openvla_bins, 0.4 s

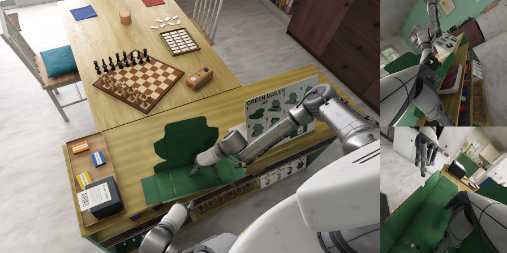R 57 206 1102, -8 57 81, -97 15 -20, 73, tips 9 -11 133, 17 108 135, 6 47 81, -11 43 72. L -25 358 973, 9 35 93, -51 82 -26, 74, tips 9 10 133, 16 -113 134, 6 -47 80, -11 -43 71. Base. Camera 1779, 6 -57 -82

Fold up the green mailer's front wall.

128 128 128 128 128 128 142 128 129 128 128 126 128 128 128 128 128 128 128 97 135 115 111 127 142 182 128 128 128 128 128 128 128 128 128 128 128 128 128 128 128
